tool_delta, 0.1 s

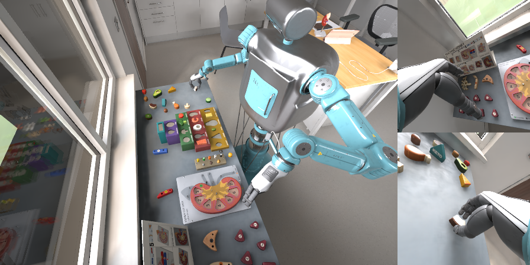R -63 1003 1237, -1 100 0, -97 -1 26, 28, tips 15 25 124, 24 68 125, 6 67 125. L 176 658 253, 0 100 0, 74 0 68, 96, tips 15 12 123, 21 -106 124, 4 -106 125. Base. Camera 1032, -3 79 61, 100 4 0

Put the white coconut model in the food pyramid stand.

R500500507500500500494t500503500i500496500m500496500 L500500500
